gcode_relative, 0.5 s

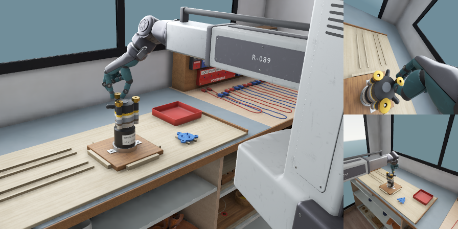R 654 339 201, 0 -2 -100, 44 90 -2, 16, tips 17 33 121, 23 63 123, 7 64 122, -8 28 66, -16 31 57. Base. Camera -399 533 572, 87 -31 -38, -32 -95 3

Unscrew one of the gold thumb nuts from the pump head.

G91 G1 X1.0 Y-0.9 Z0.1 A0.2 B0.5 C63.0 S1.1
M100 (ring) 0.1 -0.2 -1.7
